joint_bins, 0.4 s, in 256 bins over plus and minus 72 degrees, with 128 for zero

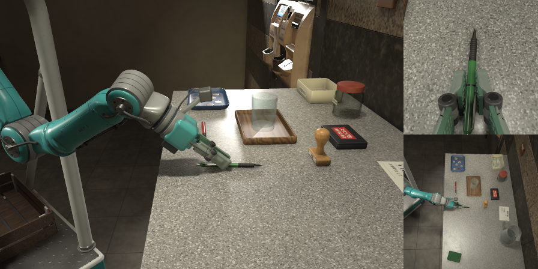R joints -16 31 91 23 -76 154, 1028 293 19, 54 54 -64, 71 -71 0, 10. Camera 1429 -182 360, -63 65 -41, 72 69 -2

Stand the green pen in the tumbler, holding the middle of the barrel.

128 129 129 128 127 128 0
